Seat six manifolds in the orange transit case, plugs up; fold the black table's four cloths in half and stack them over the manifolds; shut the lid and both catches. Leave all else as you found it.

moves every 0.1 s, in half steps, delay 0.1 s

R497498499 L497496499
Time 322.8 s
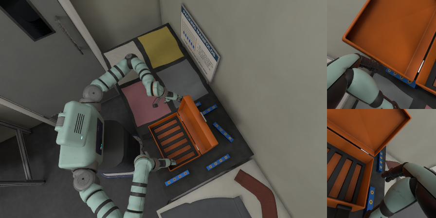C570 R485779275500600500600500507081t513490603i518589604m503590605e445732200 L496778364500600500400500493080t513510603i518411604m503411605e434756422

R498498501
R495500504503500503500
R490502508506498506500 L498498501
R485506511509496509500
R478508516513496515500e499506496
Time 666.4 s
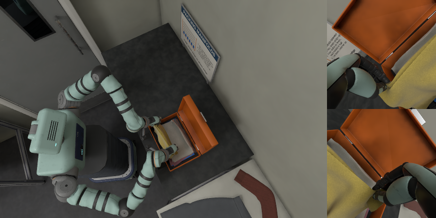C570 R494782292503600502586496551000t512537604i519547606m504545606e436766221 L471784331504600502414504449000t508460601i517456604m503447604e411702371

R503468497501504497500 L506464500
R503466497 L506464500501502497500
R503466497501502497500 L506464500
R506466498501502497500 L508464499501502497500
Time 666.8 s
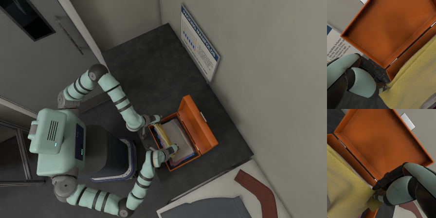C570 R496776292505600503587495549000t512537604i519547606m504545606e437762221 L473776331505600503413506450000t508460601i517456604m503447604e409700371

R508466499501502497500 L511466501501504497500
R511466501501502497500 L515466501501504497500
R515466499501504496500 L518466503501502497500
R517468501501504496500 L520468504501502497500
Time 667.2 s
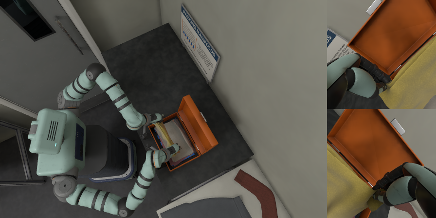C570 R498769292507600504588492548000t512537604i519547606m504545606e438758223 L477769331507600504412508452000t508460601i517456604m503447604e408698371

R520470502 L523472505501504496500
R520474504501502497500 L525474506501504496500
R521480506503502495500 L526480508503502497500
R524488509 L527486510503500497500
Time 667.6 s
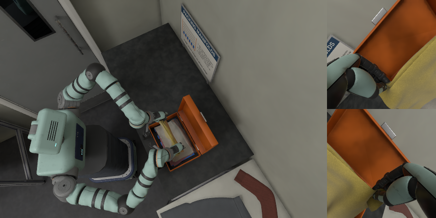C570 R503763292509600504588490546000t512537604i519547606m504545606e439754226 L482763332509600504412510454000t508460601i517456604m503447604e407697371

R527492512501502496500 L528494514501500496500m501508497
R530496515501502496500t502512495i497489496m500495497 L528498516501500496500
R529498518503500497500t502515493i497487494m500494496 L529498518
R528498516503500495500t503518491i498485493m500493496 L531498517501500496500
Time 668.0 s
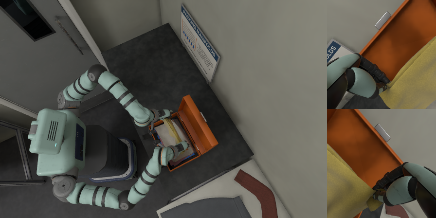C570 R510762294511599505589488545000t512537604i519547606m504545606e440753231 L489762334511599506412512455000t508460601i517456604m503447604e409699370

R530498513t504520490i499483492m501492496 L530500515503502495500
R528498516501500496500t504523488i497481491m501491495 L528498516
R528498516503500495500t504525486i496480490m501490494 L528498516501500496500
R528500514m501490495 L528500514501500496500
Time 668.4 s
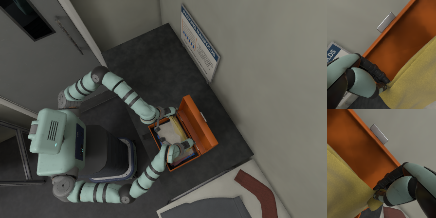C570 R517762298513599506588485545000t511538603i517546605m503545605e441751238 L497762338513599507412514455000t508460601i517456604m503447604e412703370

R525502513501500496500 L525502513
R520504510 L521506512501500497500
R513508508 L516508509
R508512506t503519491i498485493m500492496 L511512507501500497500
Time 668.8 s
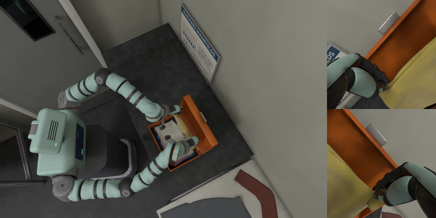C570 R524763301515599507588483545000t512538603i519546605m504545605e441749245 L503763341515599507412516455000t508460601i517456604m503447604e415706369

R508514504t502511496i498490496m500495498 L508512506
R508514504t502510496 L508514504
R504514505 L506516504
R501514504 L504514505
